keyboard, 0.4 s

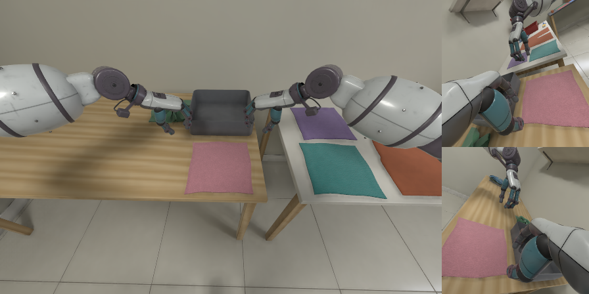R 143 427 483, -13 99 7, -89 -15 43, 44, tips 21 26 154, 30 91 155, 6 90 154. L -162 429 477, 12 99 6, -88 13 -45, 40, tips 22 -28 153, 30 -89 155, 6 -88 154. Base. Head 0 49. Camera 1394, 0 75 66, 100 0 0

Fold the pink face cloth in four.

R> a6 f6 w7 k2 e10 l1 x3 thumb 0 -1 0 index 0 -1 0 middle 0 -3 0 L> d7 f6 w7 k1 q10 j1
